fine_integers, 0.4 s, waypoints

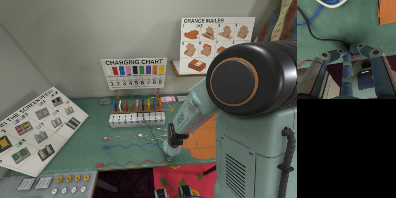R 247 60 19, -8 6 -100, -74 -68 2, 3, tips 0 -5 146, 14 8 145, -5 5 148. Base. Camera 55 201 695, 70 -8 -71, -12 -99 0
24658,6046,1864,-28546,12550,1492,264,0,-481,14646,1421,810,14511,-485,476,14753,0,0,0

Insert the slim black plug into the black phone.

24643,5946,3041,-28551,12550,1511,0,0,612,14019,348,194,13934,1015,-630,13708,2,5,1
